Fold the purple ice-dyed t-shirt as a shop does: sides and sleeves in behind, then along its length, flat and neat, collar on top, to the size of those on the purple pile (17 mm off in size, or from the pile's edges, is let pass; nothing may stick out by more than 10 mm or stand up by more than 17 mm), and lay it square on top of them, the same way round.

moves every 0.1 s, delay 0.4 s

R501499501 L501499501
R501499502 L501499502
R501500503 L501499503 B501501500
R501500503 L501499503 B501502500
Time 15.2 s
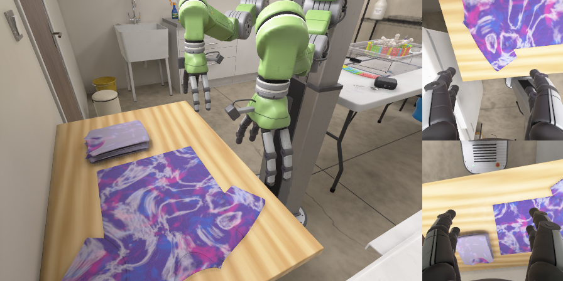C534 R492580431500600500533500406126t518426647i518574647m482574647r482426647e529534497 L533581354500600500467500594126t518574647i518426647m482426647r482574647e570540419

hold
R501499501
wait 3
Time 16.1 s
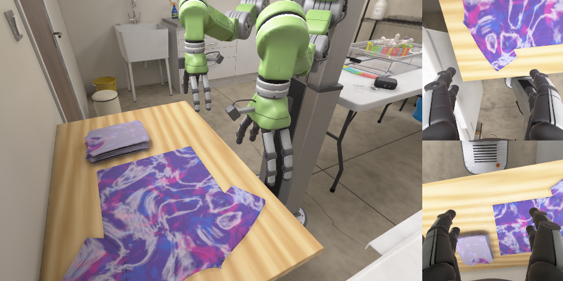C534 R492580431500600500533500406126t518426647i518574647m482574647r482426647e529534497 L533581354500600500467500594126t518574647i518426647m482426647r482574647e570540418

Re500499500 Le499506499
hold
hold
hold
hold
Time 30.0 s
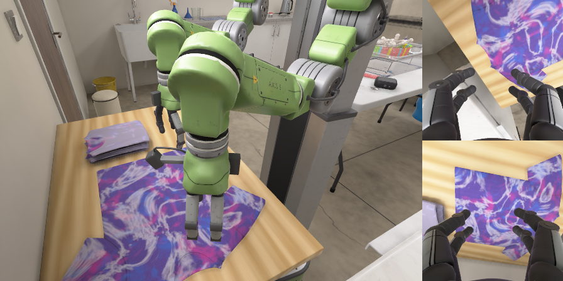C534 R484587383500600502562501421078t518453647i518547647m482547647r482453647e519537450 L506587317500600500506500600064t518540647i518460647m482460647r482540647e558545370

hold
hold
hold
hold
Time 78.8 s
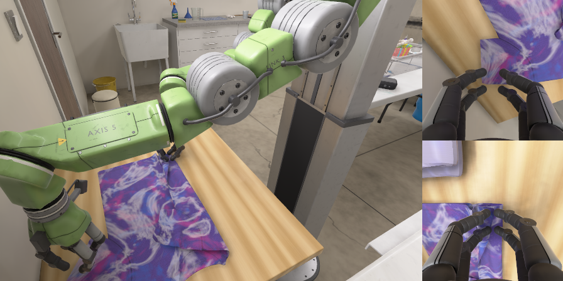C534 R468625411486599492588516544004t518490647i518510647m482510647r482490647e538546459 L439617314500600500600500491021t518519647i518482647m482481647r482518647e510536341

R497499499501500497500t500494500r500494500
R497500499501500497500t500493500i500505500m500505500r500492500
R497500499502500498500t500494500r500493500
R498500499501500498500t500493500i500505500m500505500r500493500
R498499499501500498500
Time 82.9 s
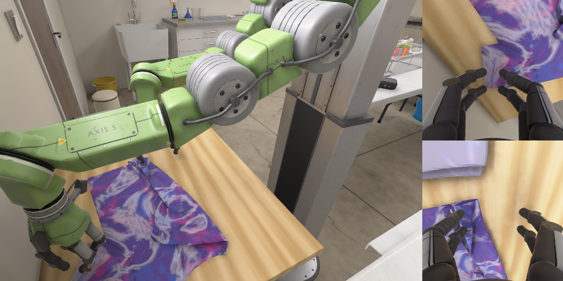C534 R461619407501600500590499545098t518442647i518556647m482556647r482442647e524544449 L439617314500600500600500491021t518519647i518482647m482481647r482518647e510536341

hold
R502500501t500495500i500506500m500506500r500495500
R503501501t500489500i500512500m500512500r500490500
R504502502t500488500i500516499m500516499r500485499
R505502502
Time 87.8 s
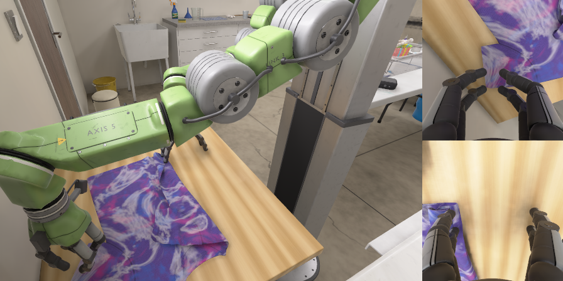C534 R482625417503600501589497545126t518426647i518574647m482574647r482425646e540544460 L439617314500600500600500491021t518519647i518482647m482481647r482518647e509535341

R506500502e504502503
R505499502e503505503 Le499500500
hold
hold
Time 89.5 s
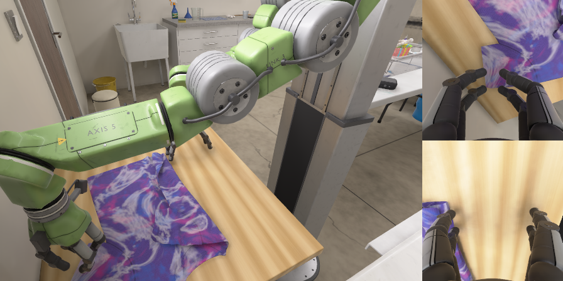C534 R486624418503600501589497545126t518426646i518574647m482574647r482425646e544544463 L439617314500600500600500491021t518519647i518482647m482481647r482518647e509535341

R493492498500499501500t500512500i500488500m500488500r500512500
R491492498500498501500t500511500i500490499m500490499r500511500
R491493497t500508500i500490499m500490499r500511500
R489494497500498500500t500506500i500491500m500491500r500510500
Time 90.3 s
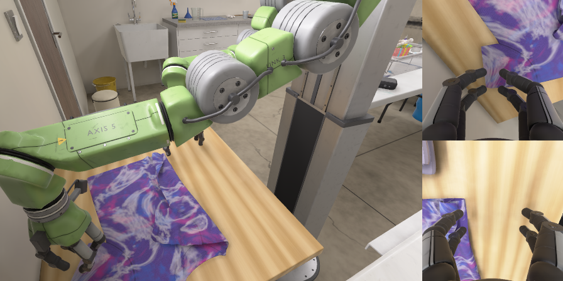C534 R480618416502600501587498549101t518441647i518558647m482558647r482442647e541545461 L439617314500600500600500491021t518519647i518482647m482481647r482518647e509535341

R485496495t500501500r500499500
R484497495500498500500
R485498495500498500500
R485498495
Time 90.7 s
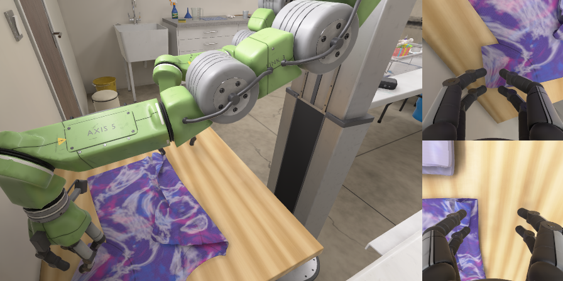C534 R474616414501600501586499551088t518446647i518550647m482550647r482450647e537545458 L439617314500600500600500491021t518519647i518482647m482481647r482518647e509535341

R486498496500499501500
R487499496
R489500497500499501500
R494499498
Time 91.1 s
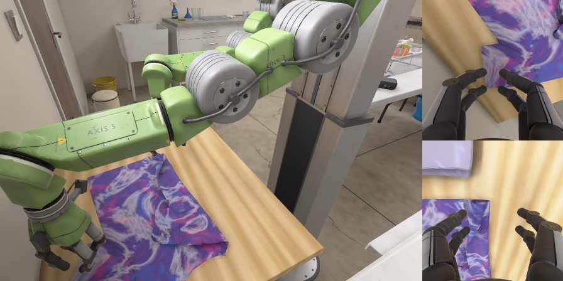C534 R467615412501600500584499553089t518447647i518552647m482552647r482447647e532545454 L439617314500600500600500491021t518519647i518482647m482481647r482518647e509535341

hold
R501499501
hold
R501499499
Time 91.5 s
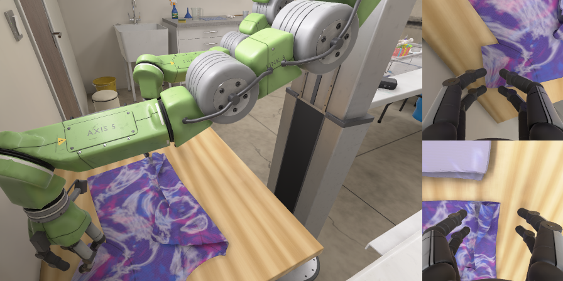C534 R462615410500600500584500555089t518447647i518552647m482552647r482447647e527545452 L439617314500600500600500491021t518519647i518482647m482481647r482518647e509535341

R501500492
R501500485
R500499480
R501499477
R501500475
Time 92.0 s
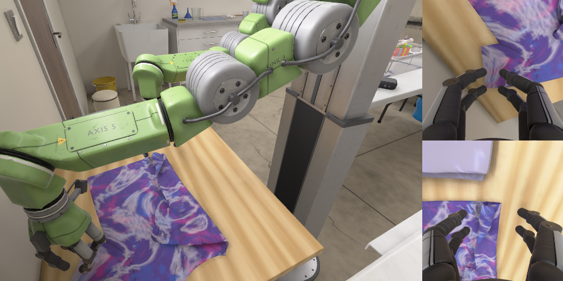C534 R461615410500600500584500555089t518447647i518552647m482552647r482447647e527545451 L439617314500600500600500491021t518519647i518482647m482481647r482518647e509535341

R500500474499500500500
R501501474
R501501474
R501503476
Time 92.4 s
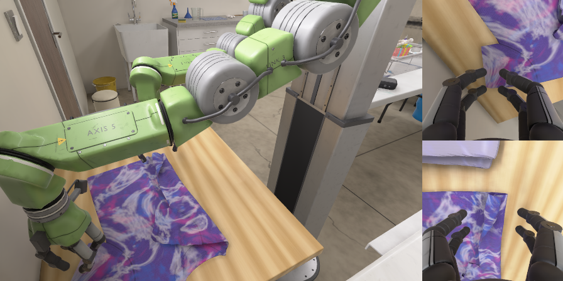C534 R462615402500600501584500555089t518447647i518552647m482552647r482447647e523545448 L439617314500600500600500491021t518519647i518482647m482481647r482518647e509535341

R500503477
R500503479
R501504481
R501505483
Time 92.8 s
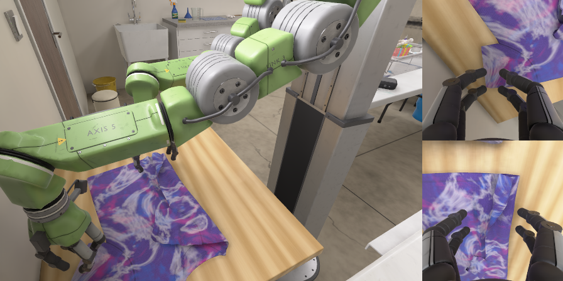C534 R462616391500600500584500555089t518447647i518552647m482552647r482447647e519546442 L439617314500600500600500491021t518519647i518482647m482481647r482518647e510535341

R500505486
R500505489
R501506491
R501506493
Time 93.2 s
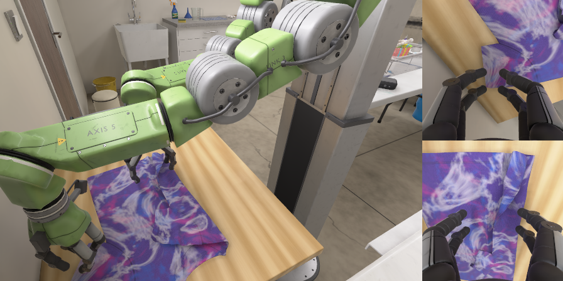C534 R462618382500600500584500555089t518447647i518552647m482552647r482447647e516546437 L439617314500600500600500491021t518519647i518482647m482481647r482518647e510535341

R500506495e496496494
R500507498e497497496
R500506499
R501506500
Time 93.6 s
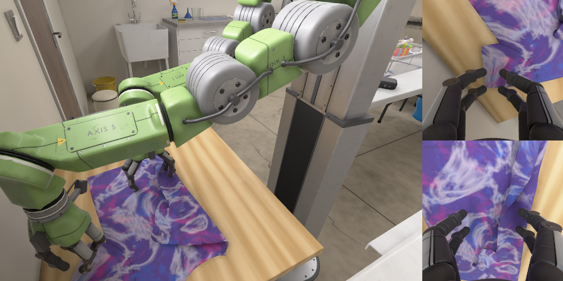C534 R462620376500600500584500555089t518447647i518552647m482552647r482447647e513546433 L439617314500600500600500491021t518519647i518482647m482481647r482518647e510535341

R500504500
R499503504e498500499 Le499503500
R497500508e499501503 Le499502500
R494499511
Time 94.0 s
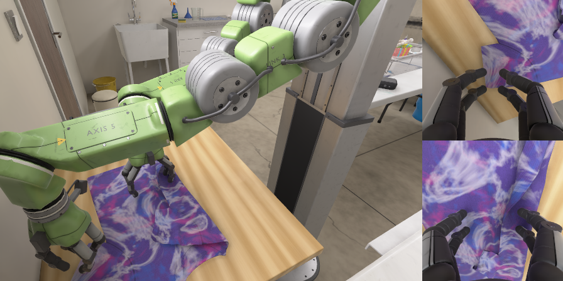C534 R461623375500600500584500555089t518447647i518552647m482552647r482447647e512545431 L439617314500600500600500491021t518519647i518482647m482481647r482518647e509535341

R493499513
R493500513
R492499513
R492499513
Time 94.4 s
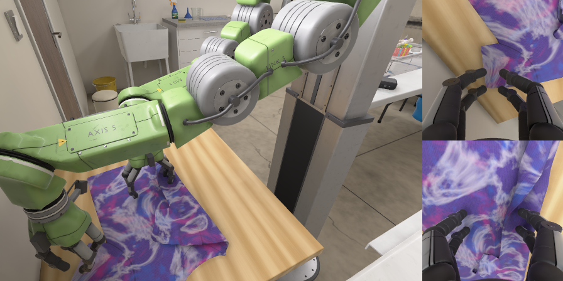C534 R461625376500600500584500555089t518447647i518552647m482552647r482447647e512546432 L439617314500600500600500491021t518519647i518482647m482481647r482518647e510536341

R492499514
R492500514
R491500513
R491499513
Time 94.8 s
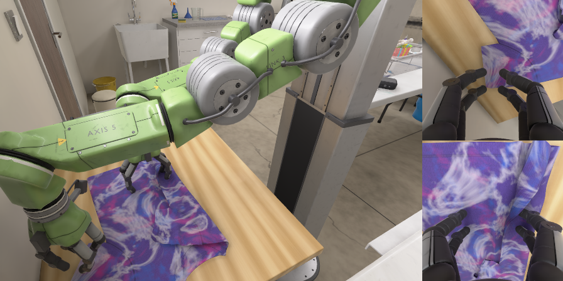C534 R457625381500600500584500555089t518447647i518552647m482552647r482447647e512546434 L439617314500600500600500491021t518519647i518482647m482481647r482518647e510536341

R491499514
R491499514
R491499513
R491499513
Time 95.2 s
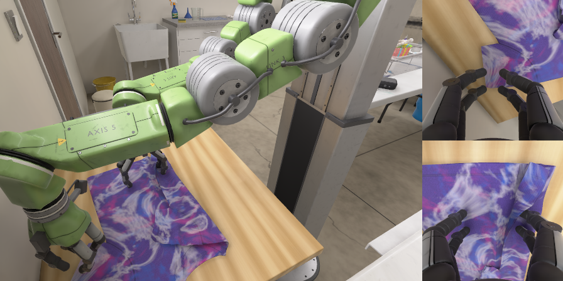C534 R453625386500600500584500555089t518447647i518552647m482552647r482447647e511546436 L439617314500600500600500491021t518519647i518482647m482481647r482518647e510536341

R490499513
R490499512
R490500511
R490500511
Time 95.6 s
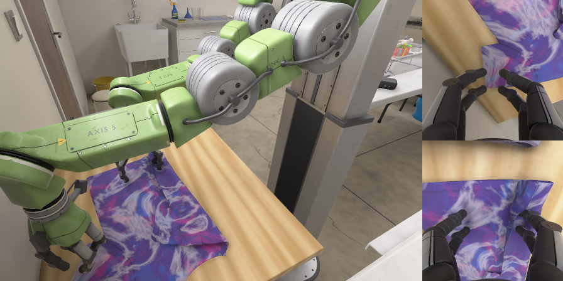C534 R449625391500600500584500555089t518447647i518552647m482552647r482447647e510546437 L439617314500600500600500491021t518519647i518482647m482481647r482518647e510536341

R490499510
R490499509
R490499508
R490500506
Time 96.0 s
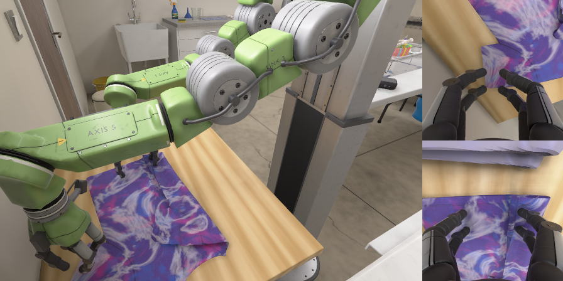C534 R445625396500600500584500555089t518447647i518552647m482552647r482447647e508546438 L439617314500600500600500491021t518519647i518482647m482481647r482518647e510536341

R489499505
R490499503
R491499501
R492497499
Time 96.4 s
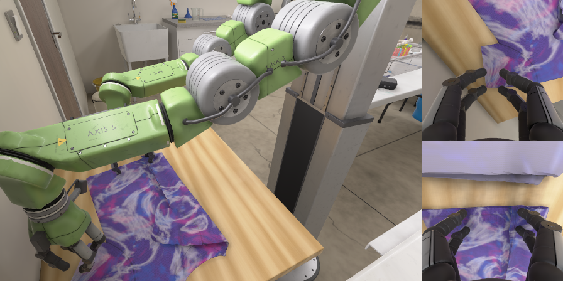C534 R440625400500600500584500555089t518447647i518552647m482552647r482447647e505545439 L439617314500600500600500491021t518519647i518482647m482481647r482518647e510536341

R492495498
R493492496
R494489495
R495488494
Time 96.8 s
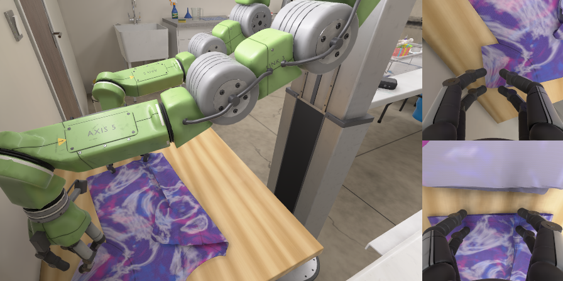C534 R436625401500600500584500555089t518447647i518552647m482552647r482447647e501544438 L439617314500600500600500491021t518519647i518482647m482481647r482518647e510536341

R495488494
R497488495
R498489495
R499493497
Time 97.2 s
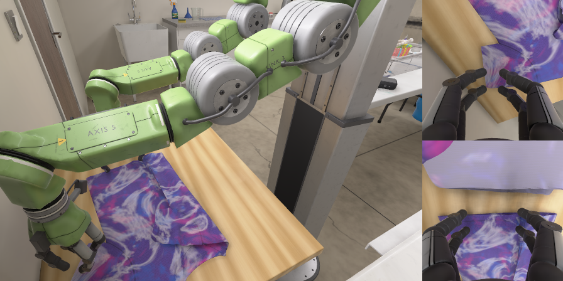C534 R432622399500600500584500555089t518447647i518552647m482552647r482447647e498542436 L439617314500600500600500491021t518519647i518482647m482481647r482518647e510536341

hold
hold
hold
R500500500t500506500i500495500m500495500r500505500
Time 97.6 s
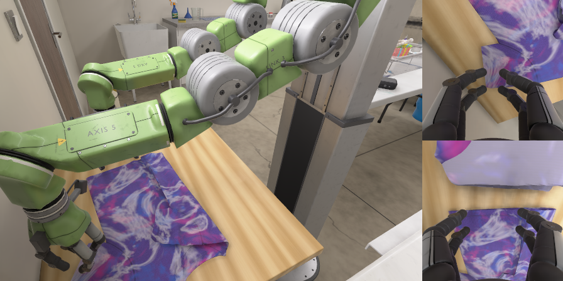C534 R430617396500600500584500555089t518447647i518552647m482552647r482447647e497540435 L439617314500600500600500491021t518519647i518482647m482481647r482518647e510536341

R499501498t500511500i500489500m500489500r500510500 L501500500
R498501497t500511500i500488500m500488500r500511500 L501501500
R497500497t500508500i500488500m500488500r500511500 L502502500500499500500
R497501497t500505500i500488500m500488500r500512500 L502501500
R497502496i500488500m500488500r500512500 L502501499
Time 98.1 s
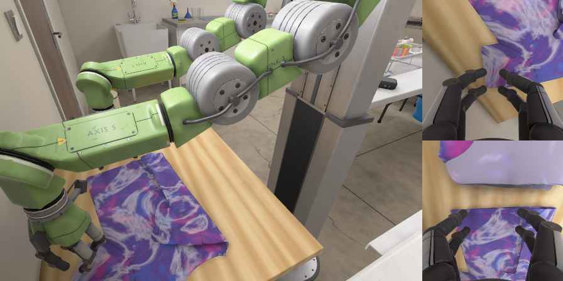C534 R430617396500600500584500555085t518450647i518551647m482551647r482449647e496540434 L439617314500600500600500491021t518519647i518482647m482481647r482518647e510536341

R497502496t500506500i500488500m500488500r500512500 L501501499500499500500
R497502496t500510500i500488500m500488500r500512500 L502502500
R496501496t500512500i500488500m500488500r500513500 L502502500
R495502496t500512500i500494500m500495500r500506500 L502502499
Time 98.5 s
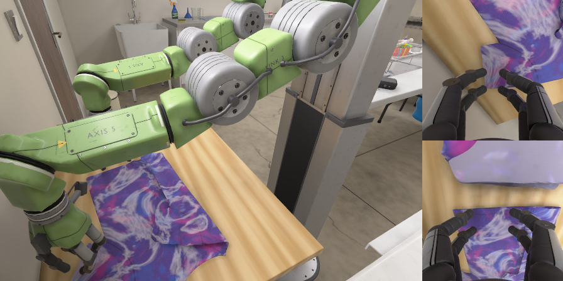C534 R428618394500600500584500555060t518460647i518536647m482536647r482462647e494540433 L439618314500600500600500492021t518519647i518482647m482481647r482518647e510536341

R495502495t500512500i500495500m500495500r500506500 L502502499500499500500
R496502495500499500500t500504499i500493498m500493498r500507498 L502502500
R496502495t500512496i500480493m500480493r500521493 L501502500500499500500
R495502495t500503499i500497499m500497499r500503499 L502502500
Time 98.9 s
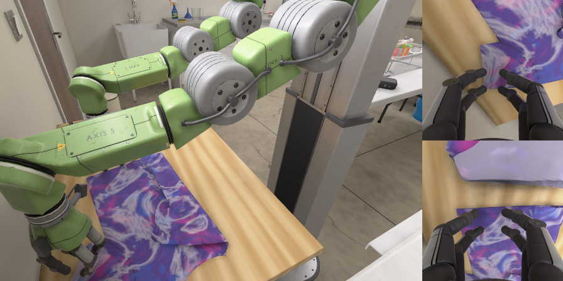C534 R427619392500600500584500555035t518471647i518522647m482522647r482477647e492539431 L439619313500600500600500493021t518519647i518482647m482481647r482518647e509535341

R495501495t500510498i500491497m500491497r500510497 L502502499500499501500
R495501496t500497502i500510503m500510503r500490503 L502502499
R496502496i500508503m500508503 L502502500500499500500
R496502495i500509503e490491493 L502502500
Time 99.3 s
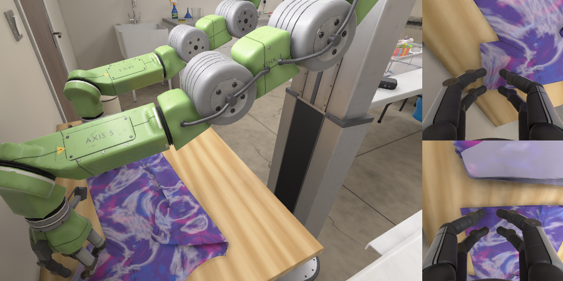C534 R424620390500600500583500555012t518482645i518510644m482511644r482489644e489537429 L439620313500600500600500494021t518519647i518482647m482481647r482518647e508535340

R496502495 L502502500499499500500
R496502495 L502501499
R496501496 L502502500500499500500
R496501496 L501501500
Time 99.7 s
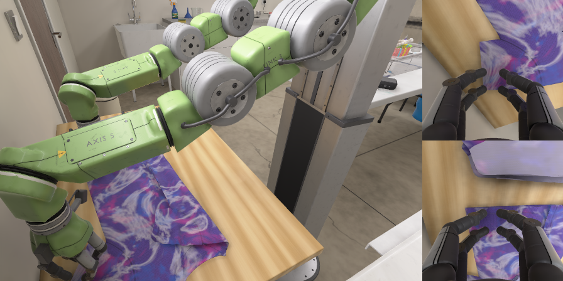C534 R422621388500600500583500555018t518482646i518516646m482517646r482484646e485536426 L440622312500600500600500495021t518519647i518482647m482481647r482518647e508535340

R497501496 L502501500500499500500
R497501496 L502501500
R497501497 L502501500
R497501498 L502500500
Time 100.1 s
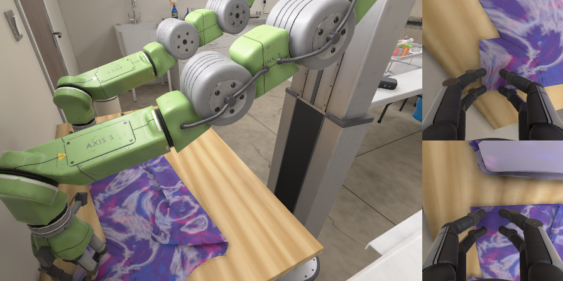C534 R420622385500600500583500555021t518481647i518519647m482519647r482481646e482533424 L440623312500600500600500497021t518519647i518482647m482481647r482518647e508535339

R498500498 L502500500500499500500
R499500498 L502500501
Re498501499 L502499501e497496499
L502499501e498497499
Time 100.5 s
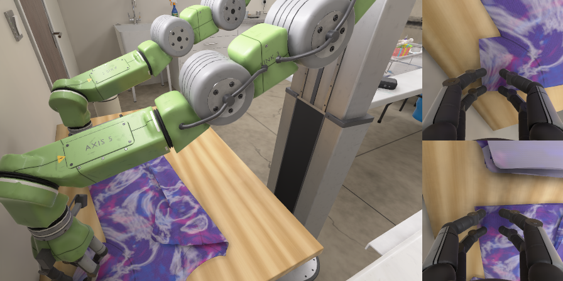C534 R418624383500600500583500555021t518481647i518519647m482519647r482481646e479531421 L440624311500600500600500497021t518519647i518482647m482481647r482518647e507534339

Le498498499
hold
hold
hold
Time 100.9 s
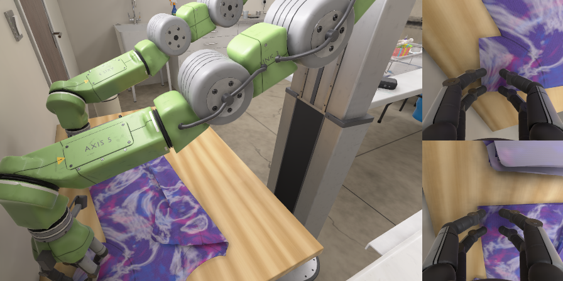C534 R417624382500600500583500555021t518481647i518519647m482519647r482481646e477530420 L440624311500600500600500498021t518519647i518482647m482481647r482518647e507534339

R502498502 L502498501
L503497502
hold
hold
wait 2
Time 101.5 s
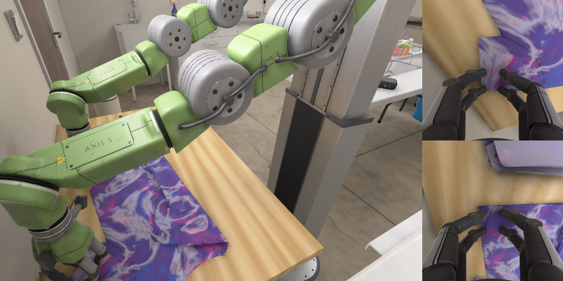C534 R417624382500600500583500555021t518481647i518519647m482519647r482481646e477531420 L440624311500600500600500498021t518519647i518482647m482481647r482518647e507534339

L501500501
R502501501 L501501501
R502502501 L502501501
R502502502 L502501501
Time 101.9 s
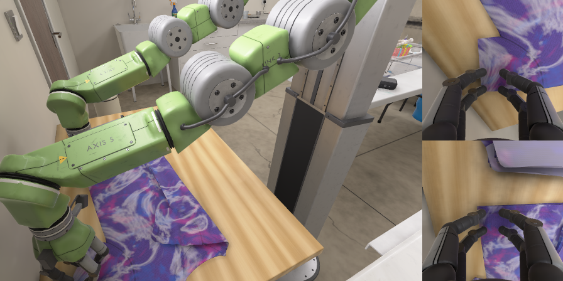C534 R417624382500600500583500555021t518481647i518519647m482519647r482481646e478531421 L440624311500600500600500498021t518519647i518482647m482481647r482518647e508535339

R502501502 L502502501
R502501501 L502502501
R502501501 L502502501
R502501501 L502501501
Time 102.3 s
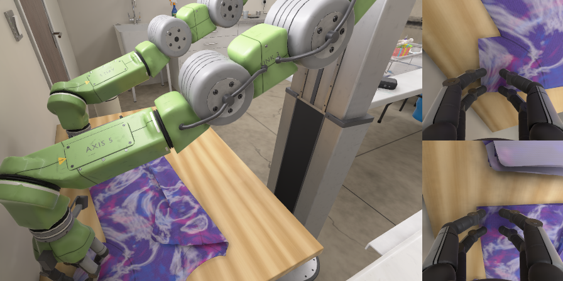C534 R417625382500600500583500555021t518481647i518519647m482519647r482481646e477530420 L440625311500600500600500498021t518519647i518482647m482481647r482518647e507534339

L502500501
hold
R502500502 Li500499500m500499500r500501500
hold
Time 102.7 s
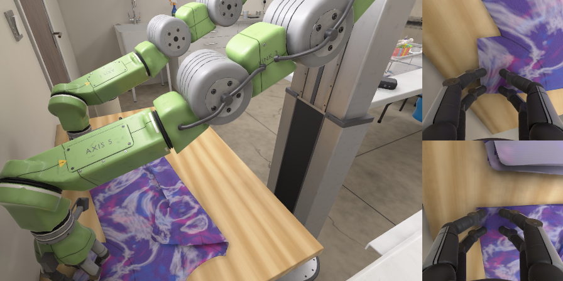C534 R417626382500600500583500555021t518481647i518519647m482519647r482481646e477530420 L440626311500600500600500498021t518519647i518482647m482482647r482518647e507534339

hold
R504500503t500502500i500498500m500498500r500502501 L504500501t500498500i500502500m500502500r500498500
R505500504t500505498i500493497m500492497r500506498 L505500501t500493498i500510497m500511497r500489497
R506500504t500515494i500478491m500478491r500521492 L507500501t500483493i500524489m500524489r500476489
R506500504t500524489i500467482m500467482r500533482 L507500501t500475487i500535480m500535480r500465480
R505499503t500523488i500468481m500468481r500532481 L506500501t500477488i500531481m500531481r500469481
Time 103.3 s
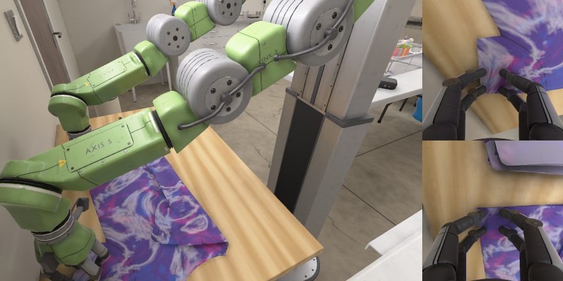C534 R417626382500600500583500555021t518481646i518519647m482519647r482481646e476530420 L440626311500600500600500498022t518519647i518481646m482481646r482518647e506534338

R504499502t500520489m500471482r500529482 L504499501i500528484
hold
Ri500473483m500471482 Li500528483
Rt500520489 Li500528482r500470481
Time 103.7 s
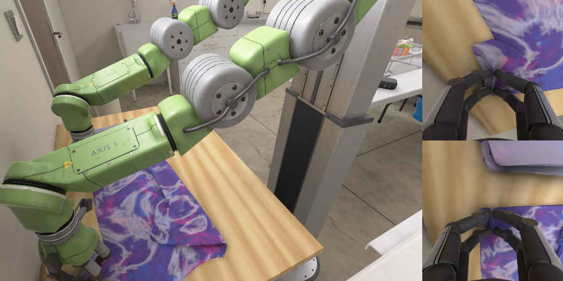C534 R418627383500600500583500555000t518491643i518506642m482507643r482491643e479532421 L442627311500600500600500498000t518509643i518493642m482492643r482508643e509536339

R502499502r500530482 Lt500479488
Ri500472483 L503499501
hold
Rm500470482
R502498501 L501498501
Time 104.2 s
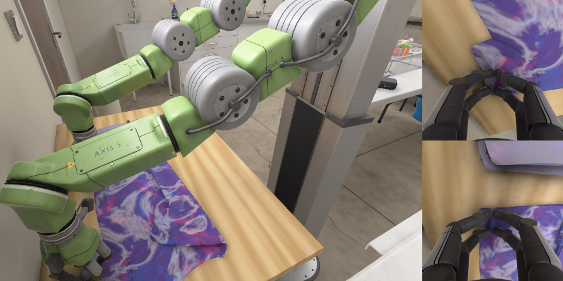C534 R419627384500600500583500555000t518491643i518506642m482507643r482491643e479533422 L442627311500600500600500498000t518509644i518494643m482492643r482508643e510537339

Rm500470481
R501498501t500521488r500531481 L501498501
hold
hold
hold
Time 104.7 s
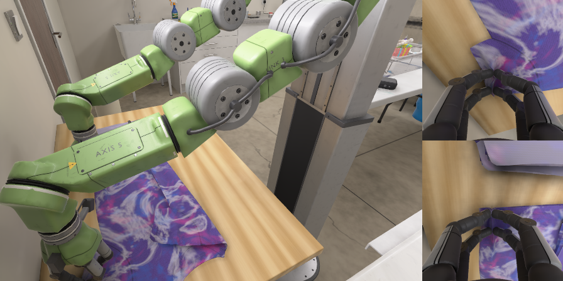C534 R419627384500600500583500555000t518491644i518505642m482507643r482491644e480534422 L443627311500600500600500498000t518509644i518494643m482492643r482508643e510537339

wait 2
R503497502 L504495502500498500500
R503496502 L507492504500496500500
R504495503 L509490506500495500500
R504495503 L510489506500494500500
R504495503 L510487507500493500500
